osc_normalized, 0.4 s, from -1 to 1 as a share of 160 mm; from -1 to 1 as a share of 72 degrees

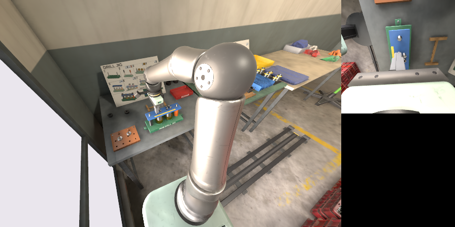R 479 18 131, 0 0 -100, 99 12 0, 0. Base. Head -22 46. Camera 7 120 599, 64 -26 -72, -37 -93 0

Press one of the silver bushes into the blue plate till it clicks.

[0.002, -0.002, -0.053, 0.000, 0.000, 0.000, 0.99, 0.000, 0.000, 0.000, 0.000, 0.000]
